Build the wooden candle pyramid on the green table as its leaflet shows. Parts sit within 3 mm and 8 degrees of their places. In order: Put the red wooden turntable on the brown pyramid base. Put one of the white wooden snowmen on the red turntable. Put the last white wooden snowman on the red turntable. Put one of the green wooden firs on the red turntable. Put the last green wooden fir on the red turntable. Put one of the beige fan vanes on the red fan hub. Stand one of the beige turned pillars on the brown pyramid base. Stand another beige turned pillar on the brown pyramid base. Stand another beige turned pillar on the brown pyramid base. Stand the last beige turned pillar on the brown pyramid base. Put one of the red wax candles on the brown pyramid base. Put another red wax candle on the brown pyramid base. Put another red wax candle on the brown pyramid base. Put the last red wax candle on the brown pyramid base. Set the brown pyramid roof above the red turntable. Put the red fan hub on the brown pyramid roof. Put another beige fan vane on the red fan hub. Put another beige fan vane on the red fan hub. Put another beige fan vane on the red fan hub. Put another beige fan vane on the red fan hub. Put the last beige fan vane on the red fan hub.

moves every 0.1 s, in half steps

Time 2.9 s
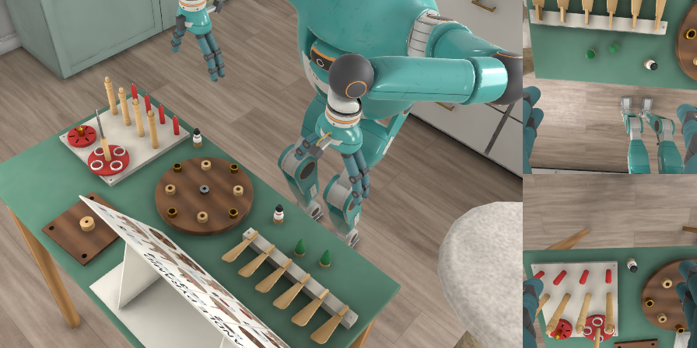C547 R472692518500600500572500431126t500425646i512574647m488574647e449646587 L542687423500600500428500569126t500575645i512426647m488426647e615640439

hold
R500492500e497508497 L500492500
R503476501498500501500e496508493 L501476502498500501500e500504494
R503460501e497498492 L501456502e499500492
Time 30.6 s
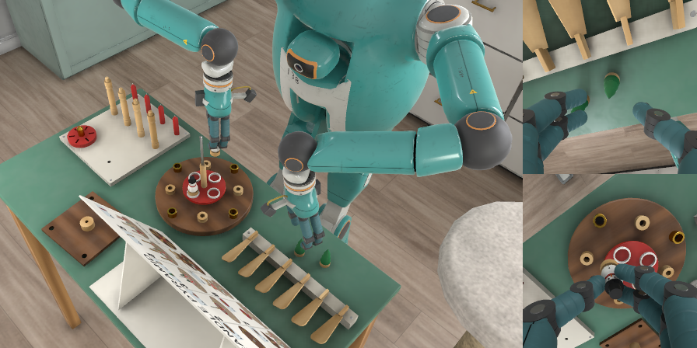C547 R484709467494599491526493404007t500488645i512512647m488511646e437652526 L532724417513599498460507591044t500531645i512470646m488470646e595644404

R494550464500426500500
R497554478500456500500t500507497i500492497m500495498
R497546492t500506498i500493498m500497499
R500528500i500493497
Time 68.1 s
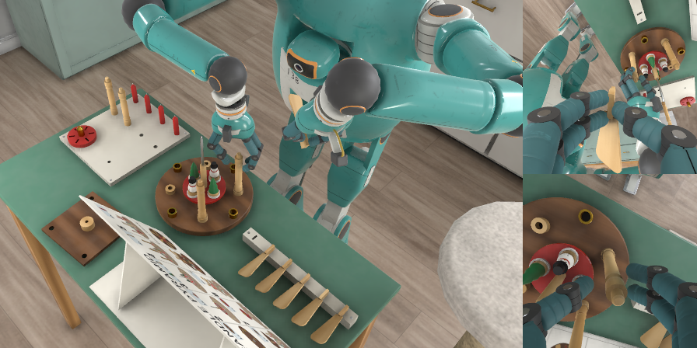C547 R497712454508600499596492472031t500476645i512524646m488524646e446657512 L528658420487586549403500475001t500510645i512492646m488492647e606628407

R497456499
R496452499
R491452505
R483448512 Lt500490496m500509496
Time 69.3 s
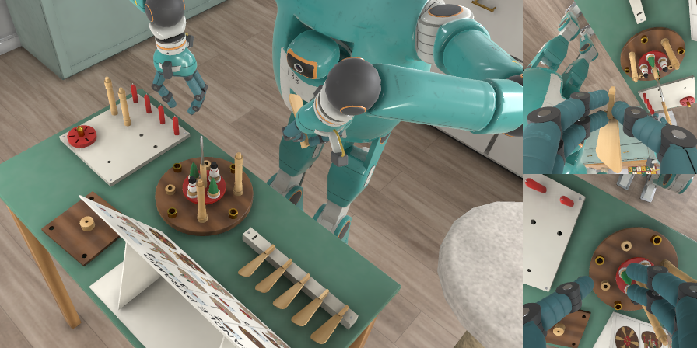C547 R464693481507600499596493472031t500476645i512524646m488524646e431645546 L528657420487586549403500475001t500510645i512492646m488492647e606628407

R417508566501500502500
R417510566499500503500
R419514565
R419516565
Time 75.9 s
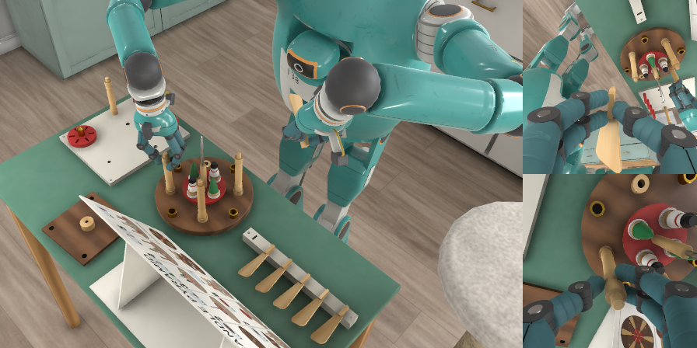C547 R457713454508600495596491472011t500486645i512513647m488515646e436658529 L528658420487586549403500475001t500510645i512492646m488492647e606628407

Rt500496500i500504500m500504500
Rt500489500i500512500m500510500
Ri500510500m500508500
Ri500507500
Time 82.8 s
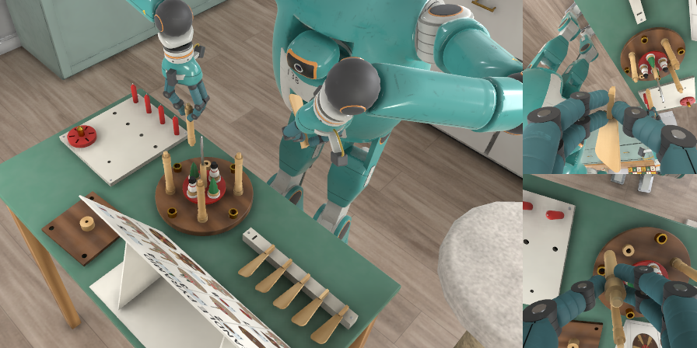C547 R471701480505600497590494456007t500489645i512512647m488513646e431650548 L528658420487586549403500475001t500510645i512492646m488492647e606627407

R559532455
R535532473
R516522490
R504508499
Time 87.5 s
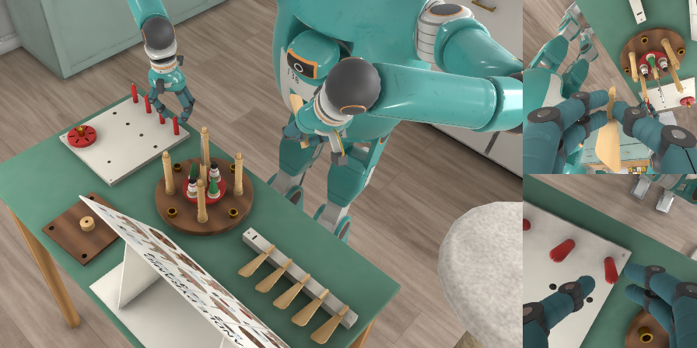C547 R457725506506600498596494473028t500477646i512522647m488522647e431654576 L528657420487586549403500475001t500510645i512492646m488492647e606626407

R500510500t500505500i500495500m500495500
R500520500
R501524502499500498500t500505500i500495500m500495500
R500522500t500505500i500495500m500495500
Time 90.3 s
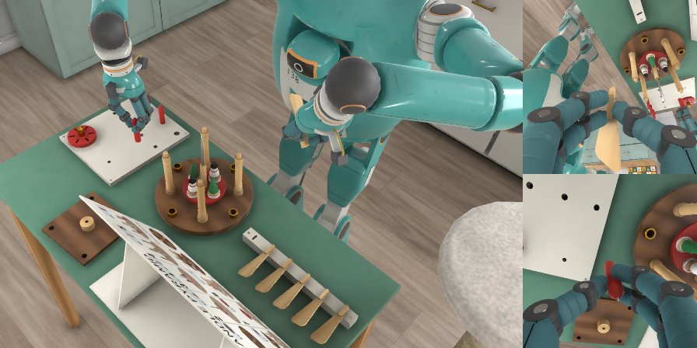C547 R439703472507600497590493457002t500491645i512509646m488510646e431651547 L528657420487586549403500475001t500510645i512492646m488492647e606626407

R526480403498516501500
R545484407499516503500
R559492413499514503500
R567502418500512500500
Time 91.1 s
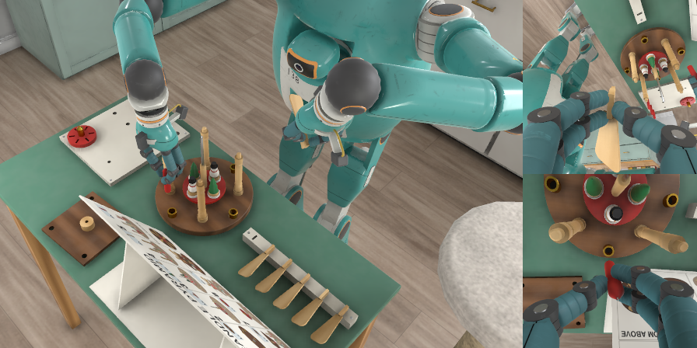C547 R460707438505600495581493441002t500491645i512509646m488510646e445655513 L528658419487586549403500475001t500510645i512492646m488492647e606626407

R500580500e501540504
R498554501e502528506
R501530502
hold
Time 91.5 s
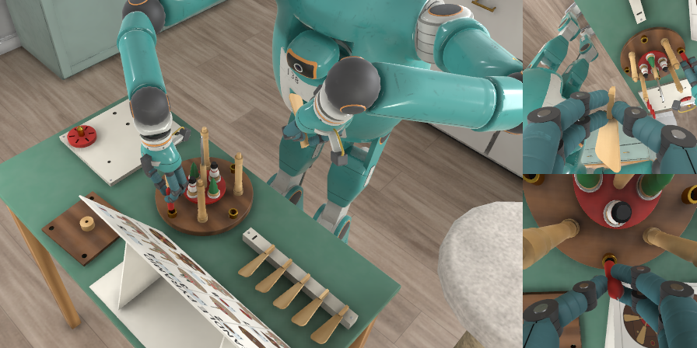C547 R460720438505600495580493441002t500491645i512509646m488510646e445661514 L528657420487586549403500475001t500510645i512492646m488492647e606626407

hold
hold
R499504498499500498500
R499508498
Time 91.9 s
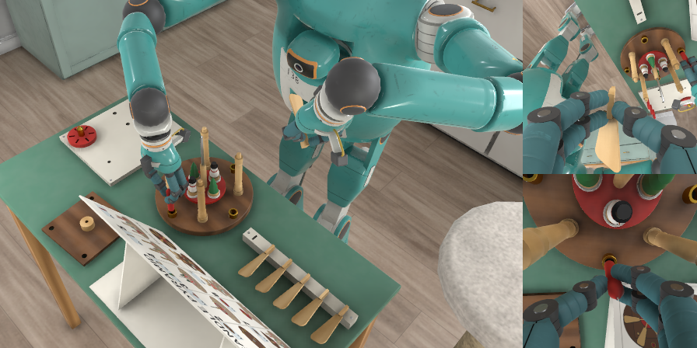C547 R460721438506600495580492441002t500491645i512509646m488510646e445662514 L528657420487586549403500475001t500510645i512492646m488492647e606627407

R502512499
R500514500
R500512500
hold
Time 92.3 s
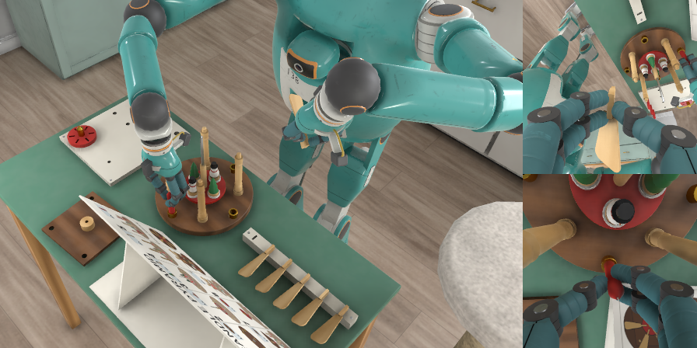C547 R460723438506600495581492441002t500491645i512509646m488510646e446663514 L528658420487586549403500475001t500510645i512492646m488492647e606627407

hold
hold
R499508503499500496500t500507497i500494498m500495498
R499516503t500499499i500502499m500502499 Li500507497m500510495
R498514501t500490500i500510500m500509500
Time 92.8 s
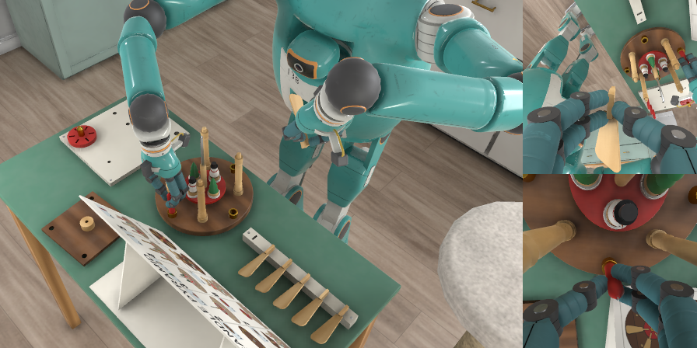C547 R460725438508600494580490441003t500490645i512510646m488510646e445664515 L528658420487586549403500475001t500510645i512492646m488492647e606627407

R499504498499500498500t500487500i500512500m500512500
R500500500t500487501i500513501m500512501
Rt500493501i500507501m500507501
Ri500503500
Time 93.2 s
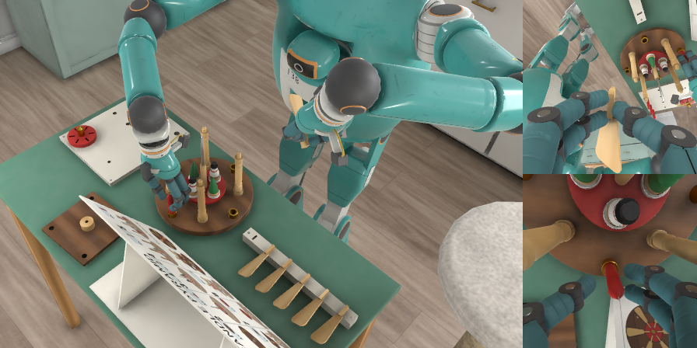C547 R460726438509599494580489441028t500477645i512522647m488522646e445665515 L528657420487586549403500475001t500510645i512492646m488492646e606627407

Rm500500501
Rm500499500
Rm500499500
hold
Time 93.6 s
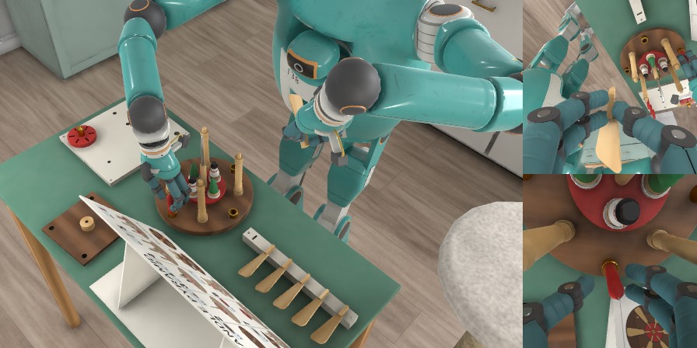C547 R460726438509599494580489441029t500476646i512522647m488522647e445665515 L528657420487586549403500475001t500510645i512492646m488492646e606627407

hold
hold
hold
hold
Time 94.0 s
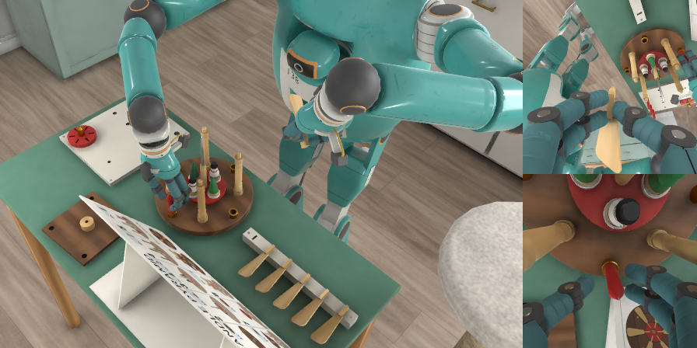C547 R460726438509599494580490441029t500476646i512522647m488522647e445665515 L528657420487586549403500475001t500510645i512492646m488492646e606627407

R498482501
R496462501
R496452501
R497450503
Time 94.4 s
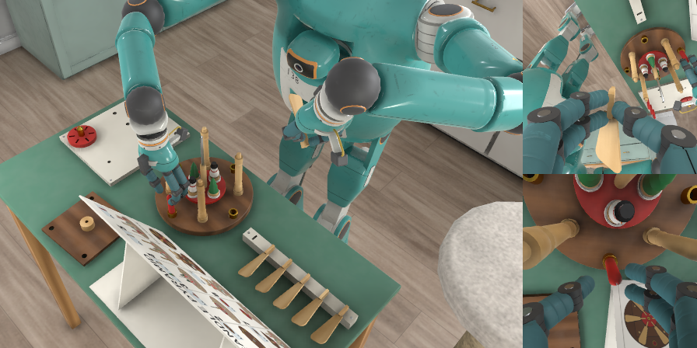C547 R459719438509599494580490441029t500476646i512522647m488522647e445662515 L528657420487586549403500475001t500510645i512492646m488492646e606627407

R499436503
R497422505
R496422520501498502500
R493428542501494502500e477458533
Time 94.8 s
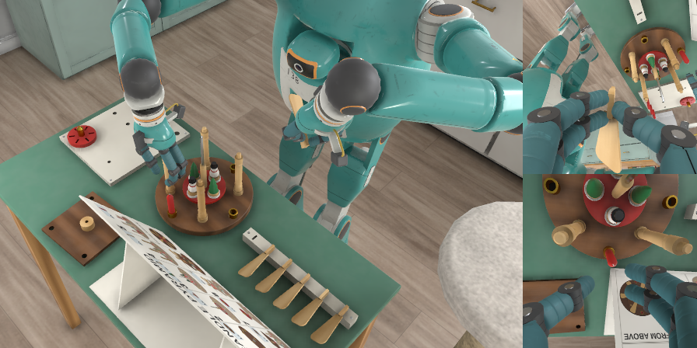C547 R459704440508599494581490442029t500476646i512523647m488522647e443655516 L528657419487586549403500475001t500510645i512492646m488492646e606627407

R486452572500490500500i500499500
R483476592500488500500
R481498601502486499500
R481504601503486501500
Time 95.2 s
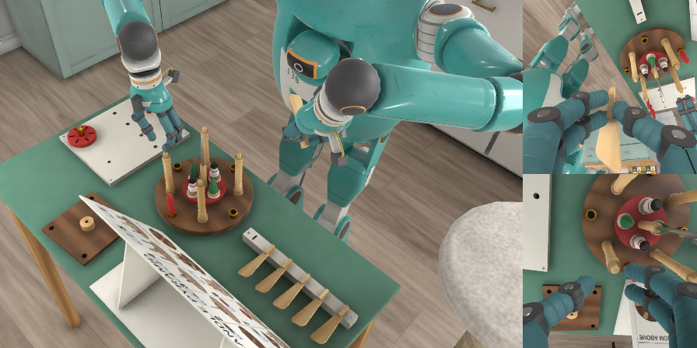C547 R456697458508600494585490449028t500476646i512522646m488522647e435651533 L528658420487586549403500475001t500510645i512492646m488492646e606627407

R482510603503486501500
R481516601502488499500
R481522601500488500500
R483528599500486500500e493488604
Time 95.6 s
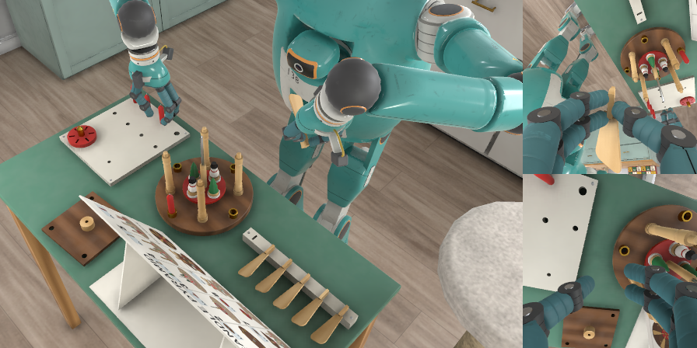C547 R453700478508600496589491456028t500476646i512522646m488522647e430651555 L528657420487586549403500475001t500510645i512492646m488492646e606627407

R484532596503486501500
R483536594503488501500
R484542592500488500500
R484552590500488500500
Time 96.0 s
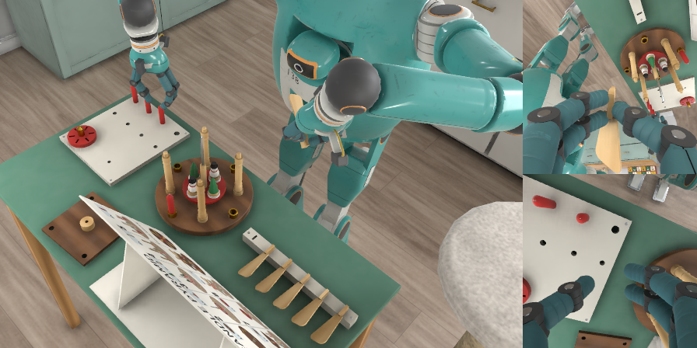C547 R449709502507600497594492466028t500476646i512522646m488522647e432647576 L528657420487586549403500475001t500510645i512492646m488492646e606627407

R486560578500490500500
R488564565501492502500
R493560541
R497548516500498500500
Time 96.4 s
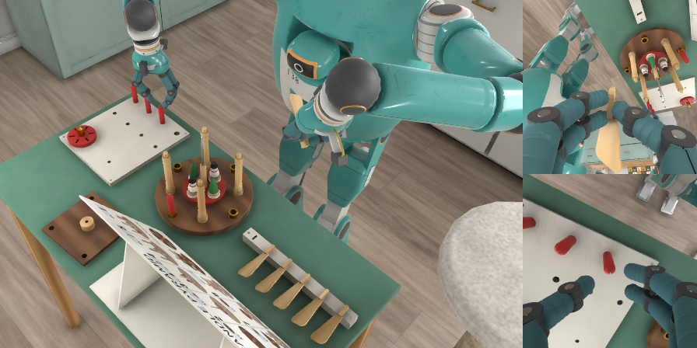C547 R447722516506600497596493472028t500476646i512522646m488522647e435646589 L528657420487586549403500475001t500510645i512492646m488492646e606627407

R501528502
hold
hold
hold
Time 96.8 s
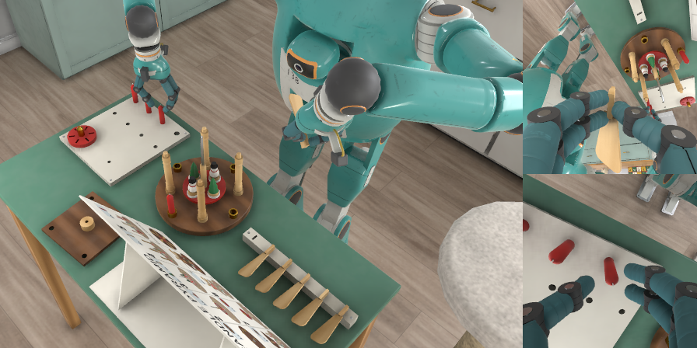C547 R447725516506600497596493472028t500476646i512522646m488522647e435647589 L528657420487586549403500475001t500510645i512492646m488492646e606627407

R499510498t500505500i500495500m500494500
R499520498
R500524500t500505500
R500520500501500502500t500505500i500495500m500494500
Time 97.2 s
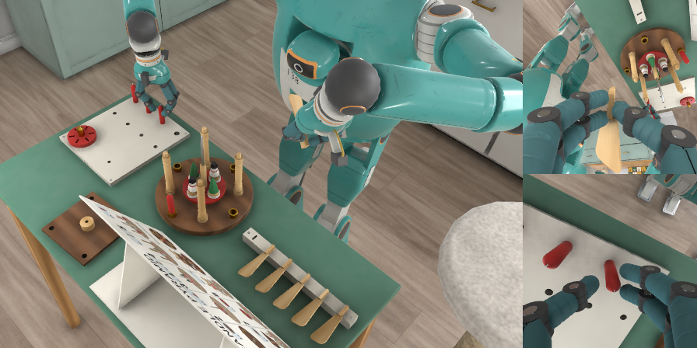C547 R446729516506600497596493472018t500481646i512517646m488517647e435649588 L528658420487586549403500475001t500510645i512492646m488492646e606627407

R500514500t500505500i500495500m500494500
R500508500t500505500i500495500m500494500 Lm500509497
R500504500t500505500i500495500m500494500
Rt500505500i500495500m500494500
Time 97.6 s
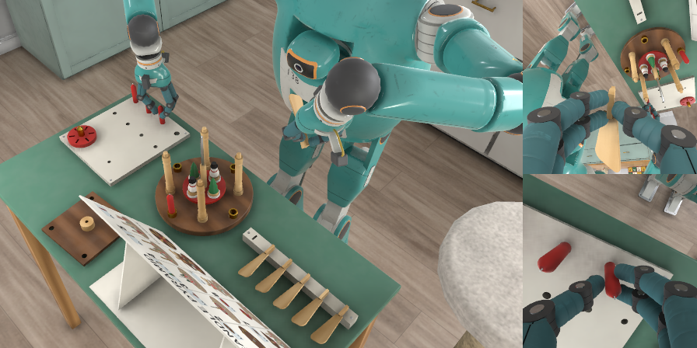C547 R446731516506600497596494472007t500487646i512512647m488510647e434650587 L528657420487586549403500475001t500510645i512492646m488492647e606627407

Rt500505500i500495500m500494500
Rt500502499i500499499m500498499
Rt500505497i500496498m500496497
Rt500509495i500493496m500494496
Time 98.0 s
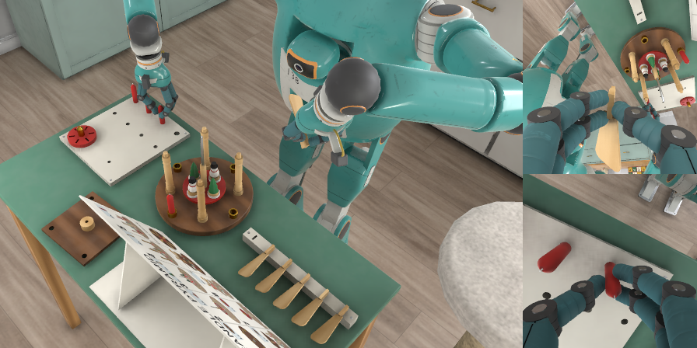C547 R447731516506600498596494472004t500489645i512511646m488508647e434650587 L528658420487586549403500475001t500510645i512492646m488492647e606627407

Rt500511495i500492497m500492497
Ri500492497m500493497
hold
R500498500i500491497m500495498
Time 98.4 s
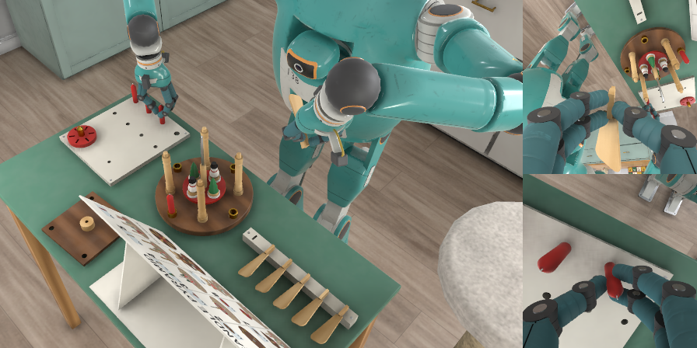C547 R447731516506600498596494472001t500490645i512511646m488506646e434651587 L528657420487586549403500475001t500510645i512492646m488492647e606627407

R500480500
R502460499
R515444489
R532438476500502500500
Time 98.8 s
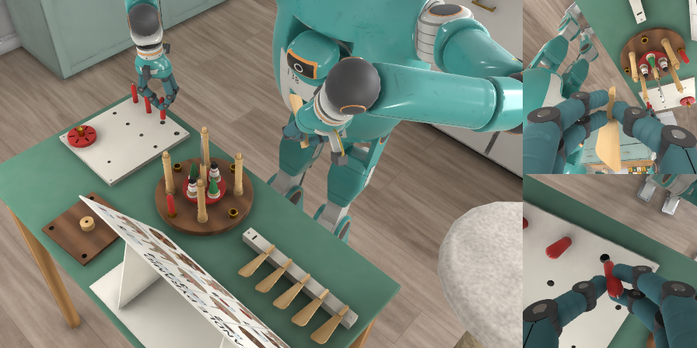C547 R449721514506600497596494472001t500490645i512511647m488506646e435647588 L528657420487586549403500475001t500510645i512492646m488492647e606627407

R550432462502504499500e487492462
R564432451501504497500
R570436445500504500500
R573444442500504500500
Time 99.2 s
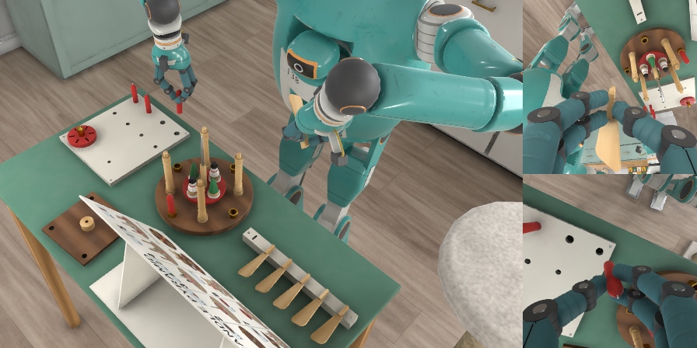C547 R463707504506600497595494469001t500490645i512511647m488506646e431647576 L528658420487586549403500475001t500510645i512492646m488492647e606627407

R573448435500506500500
R571452430499506498500
R569456424499506498500
R566462419500506500500i500490495m500496498
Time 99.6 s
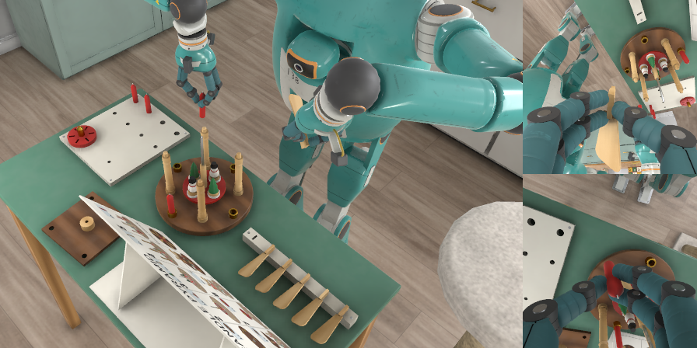C547 R478697488506600497593493465001t500490645i512511647m488506646e430650552 L528657420487586549403500475001t500510645i512492646m488492647e606627407

R559466413500506500500e524490382
R551470407500504500500
R543474403500506500500
R538480399499506498500
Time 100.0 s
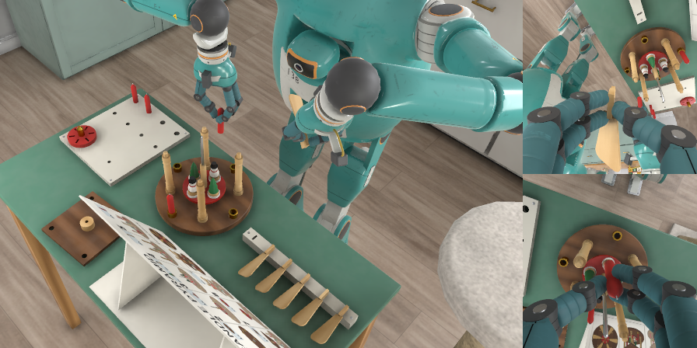C547 R488691467506600498592494461001t500490645i512510646m488506646e437648527 L528658420487586549403500475001t500510645i512492646m488492647e606626407

R532486394497506499500
R527492394498506501500 Lm500510495
R521504394498506501500
R517522401498504501500
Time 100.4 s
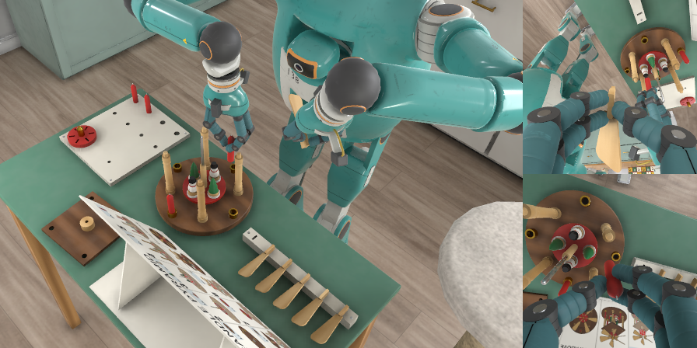C547 R493691444506600497590493457001t500490645i512510646m488506646e449646508 L528657420487586549403500475001t500510645i512492646m488492647e606626407

R511556433
R504588467498502501500
R497606491e499554503
R497604499e496552508
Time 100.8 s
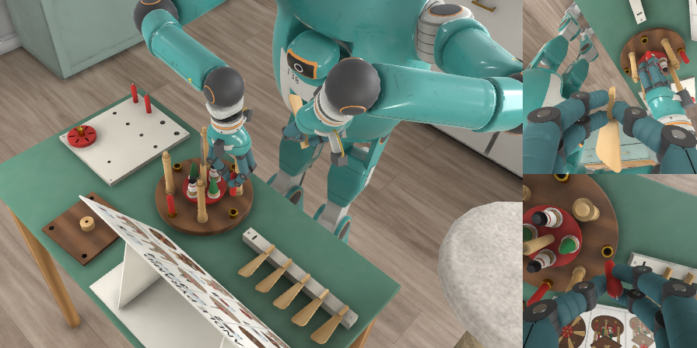C547 R494709437506600497589494456001t500490645i512510646m488506646e454655502 L528658420487586549403500475001t500510645i512492646m488492647e606627407

R499586503e499544509
R500560500i500490496m500497499
R500532500
hold
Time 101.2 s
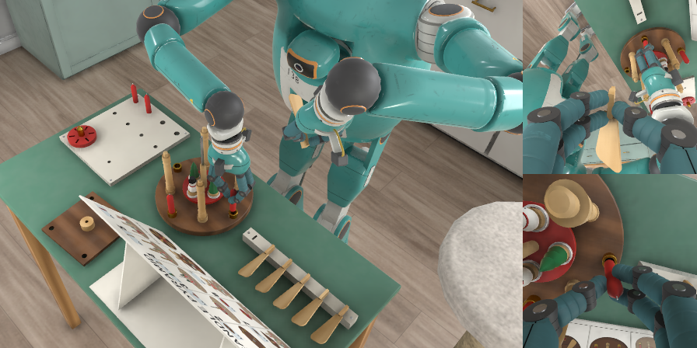C547 R494721437506600497590493456001t500490645i512510646m488506646e454662503 L528658420487586549403500475001t500510645i512492646m488492647e606626407

hold
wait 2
R502502499499500498500
R502508499
R502514499
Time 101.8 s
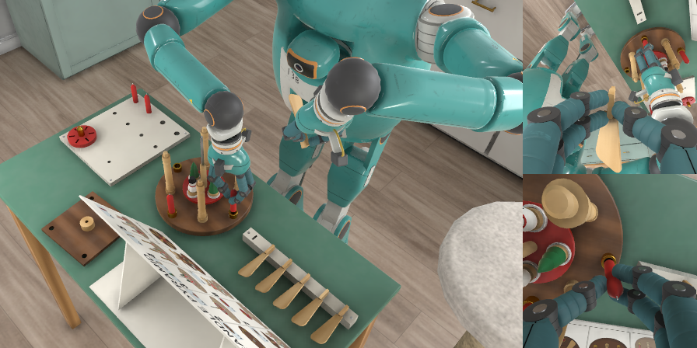C547 R494721437506600496589493456001t500490645i512510646m488506646e454662504 L528657420487586549403500475001t500510645i512492646m488492647e606627407

R500516500
R500510500
hold
hold
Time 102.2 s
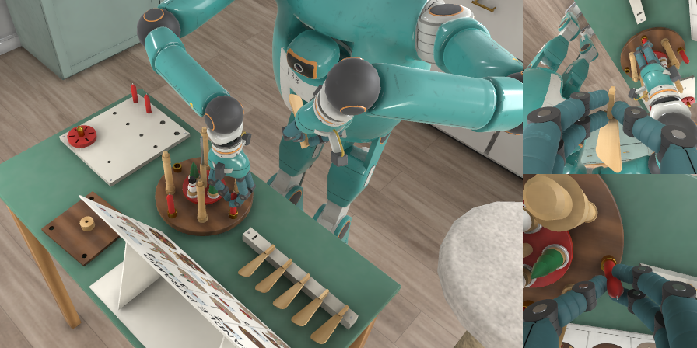C547 R494723437507600496589493456001t500490645i512510646m488506646e454664504 L528657420487586549403500475001t500510645i512492646m488492647e606627407

R498510501501500497500t500507497i500492497m500498499
R498518501503500495500t500502499i500497499m500499500
R498514501t500499500i500501500m500501500
Rt500498500i500502500m500502500
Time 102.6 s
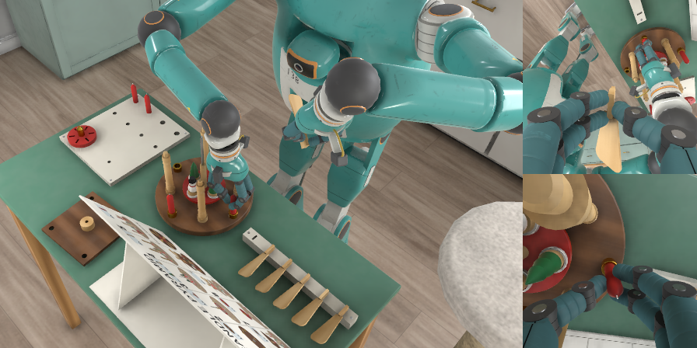C547 R494726437509600497589491456003t500489645i512511646m488506646e454665504 L528658420487586549403500475001t500510645i512492646m488492647e606627407

Rt500497500i500503500m500504500
Rt500496500i500504500m500505500
Rt500490500i500511499m500516500
Ri500512499m500518500
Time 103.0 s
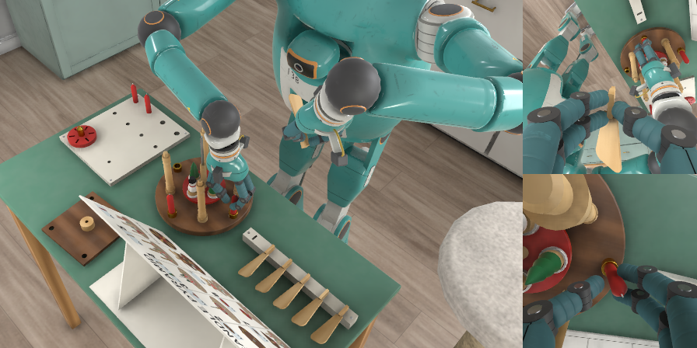C547 R494726437509600497589491456012t500485645i512516646m488511646e454665504 L528657420487586549403500475001t500510645i512492646m488492647e606626407

Rt500493501i500510500m500516501
Ri500502501m500505501
Rm500499501
Rt500499500i500497500
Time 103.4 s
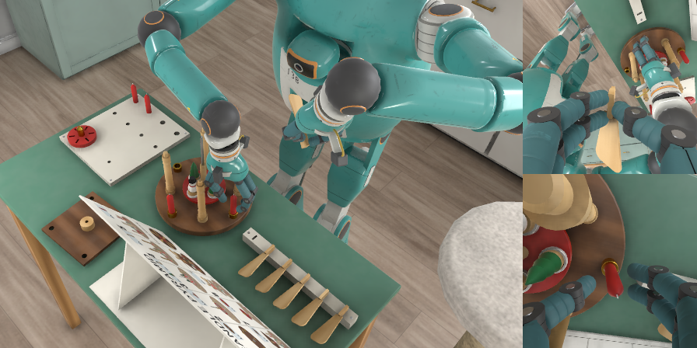C547 R494726437509600497589491456030t500478646i512524647m488524647e454665504 L528657420487586549403500475001t500510645i512492646m488492647e606627407

Ri500498500
hold
hold
hold
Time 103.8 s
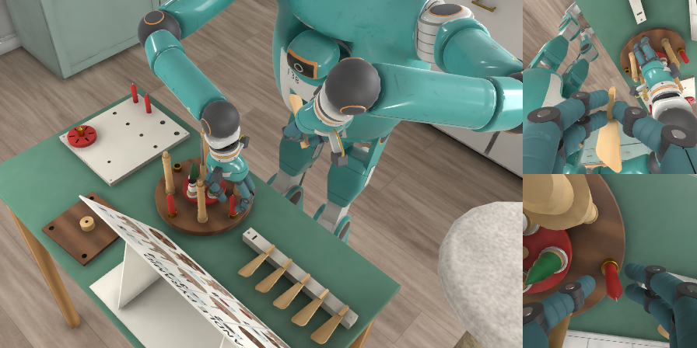C547 R494726437509600497589491456028t500477646i512522647m488522647e454665504 L528657420487586549403500475001t500510645i512492646m488492647e606627407

hold
hold
hold
hold
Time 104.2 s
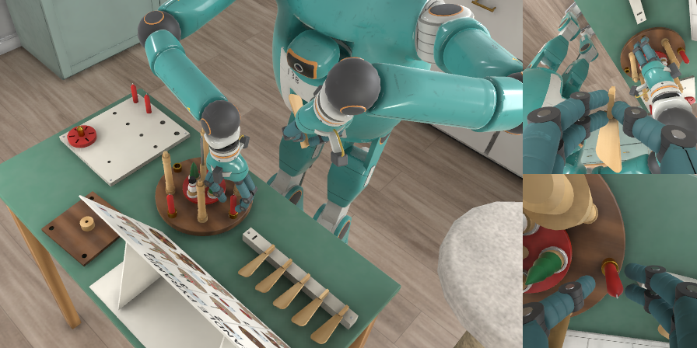C547 R494726437509600497589491456028t500477646i512522647m488522647e454665504 L528657420487586549403500475001t500510645i512492646m488492647e606627407

hold
hold
hold
hold
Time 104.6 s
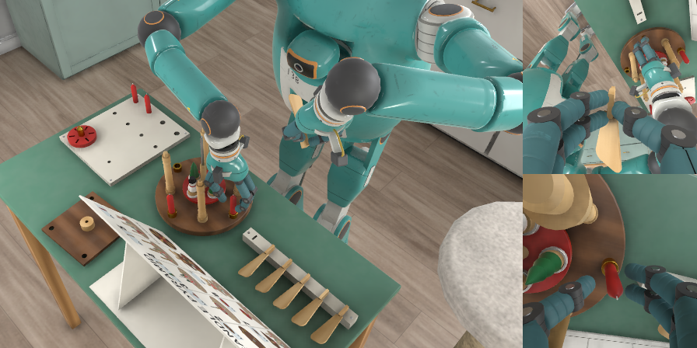C547 R494726437509600497589491456028t500477646i512522647m488522647e454665504 L528657420487586549403500475001t500510645i512492646m488492647e606627407

R500496500
R498480501
R496462501
R496452501
